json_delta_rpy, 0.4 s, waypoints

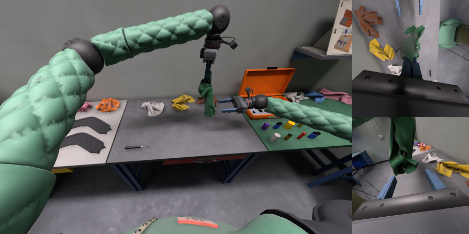R 667 -338 994, 11 98 -16, 99 -11 0, 77. L 691 -216 1183, -1 1 -100, -91 42 1, 3. Base. Head -5 44. Camera 145 -14 1441, 71 -6 -70, -9 -100 0

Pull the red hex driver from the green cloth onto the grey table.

{"right": {"position": {"x": -6.5, "y": 2.2, "z": 28.3}, "rotation": {"roll": 0.9, "pitch": -0.2, "yaw": -3.7}, "grip": 0.63}, "left": {"position": {"x": -0.1, "y": -0.2, "z": 0.8}, "rotation": {"roll": 0.1, "pitch": -0.4, "yaw": -17.4}, "grip": 0.02}}
